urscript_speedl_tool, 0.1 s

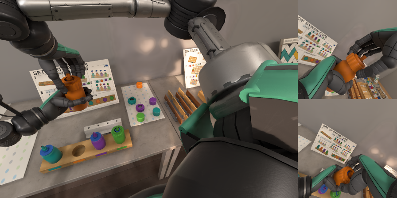R -248 219 306, -3 100 0, -19 0 98, 55, tips 15 13 124, 21 81 125, 4 84 126, -13 79 122, -28 78 109. L -209 282 322, 94 9 32, 32 -1 -95, 12, tips 15 -27 122, 21 -58 123, 5 -49 122, -12 -55 120, -28 -66 108. Base. Head -44 42. Camera 612, 1 68 73, 100 -1 0

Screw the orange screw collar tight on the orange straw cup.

speedl(in_tool([-0.005, -0.009, 0.001, 0.03, 0.01, -1.26]), a=5) # right
rq_move(94) # right
set_thumb([0.000, -0.026, 0.000]) # right
set_index([-0.004, 0.033, 0.000]) # right
set_middle([0.000, 0.027, 0.000]) # right
set_ring([0.000, 0.042, 0.000]) # right
set_little([0.000, 0.034, 0.000]) # right
speedl(in_tool([0.001, 0.011, 0.000, -0.26, -0.02, 0.00]), a=5) # left
rq_move(255) # left
set_thumb([0.000, 0.000, 0.000]) # left
set_index([0.000, 0.000, 0.000]) # left
set_middle([0.000, 0.000, 0.000]) # left
set_ring([0.000, 0.000, 0.000]) # left
set_little([0.000, 0.000, 0.000]) # left
set_base([0.000, 0.000, 0.00])
set_head([0.00, 0.00])
